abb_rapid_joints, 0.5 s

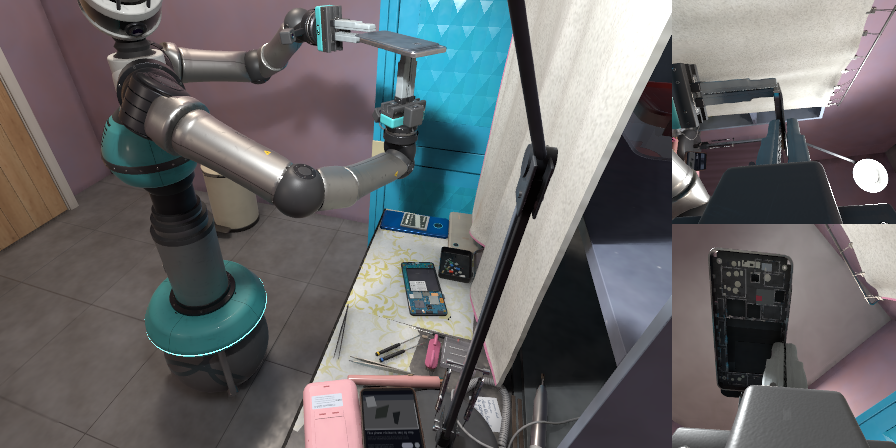R joints 57 52 -67 78 72 98 73, 447 -313 1101, 0 -1 100, 99 11 0, 1. L joints 77 10 -59 101 66 -28 104, 402 -246 1115, 21 -98 6, -1 6 100, 6. Torso joints 75. Camera 19 -903 1246, 35 72 -60, 90 -44 -1
T_ROB_R: MoveAbsJ [57.2,52.0,-67.2,78.2,71.8,98.0,72.7], vmax, fine, tool0;
T_ROB_R: g_MoveTo 0.6;
T_ROB_L: MoveAbsJ [77.3,10.2,-58.6,101.2,66.1,-27.9,103.9], vmax, fine, tool0;
T_ROB_L: g_MoveTo 6.0;
Set_torso [75.3];

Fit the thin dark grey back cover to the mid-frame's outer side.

T_ROB_R: MoveAbsJ [57.2,52.0,-67.2,78.3,71.8,98.0,72.7], vmax, fine, tool0;
T_ROB_R: g_MoveTo 0.0;
T_ROB_L: MoveAbsJ [80.6,11.5,-60.9,99.3,75.1,-26.5,98.2], vmax, fine, tool0;
T_ROB_L: g_MoveTo 17.8;
